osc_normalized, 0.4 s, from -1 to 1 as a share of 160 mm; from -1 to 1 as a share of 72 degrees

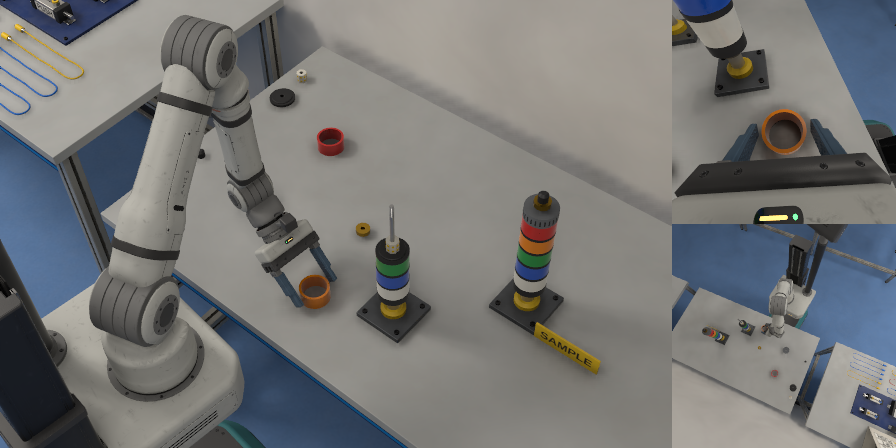R 388 -26 785, 1 -71 -71, -100 -2 0, 75. Base. Camera -240 -897 2194, 41 51 -75, 74 -67 -6

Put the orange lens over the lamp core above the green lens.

[0.002, 0.001, -0.003, 0.000, 0.000, 0.000, 0.17, 0.000, 0.000, 0.000]
